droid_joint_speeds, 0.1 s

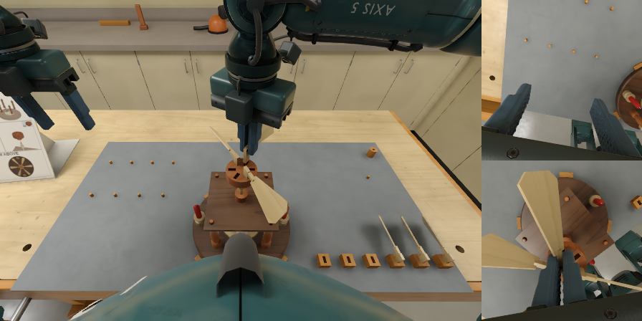R joints 108 19 -88 105 -72 93 -64, 374 -15 277, 0 1 -100, -50 -86 -1, 5. L joints 102 65 -82 104 -80 107 -139, 425 328 290, 0 0 -100, -1 -100 0, 70. Torso joints 475. Base. Head 0 47. Camera 109 0 523, 68 0 -73, 0 -100 0

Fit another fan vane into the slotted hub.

[-0.03, 0.03, 0.01, 0.03, -0.02, -0.04, -0.04, 1.00, 0.00, 0.00, 0.00, 0.00, 0.00, 0.00, 0.00, 0.37, 0.000, 0.000, 0.000, 0.00, 0.00, 0.00]
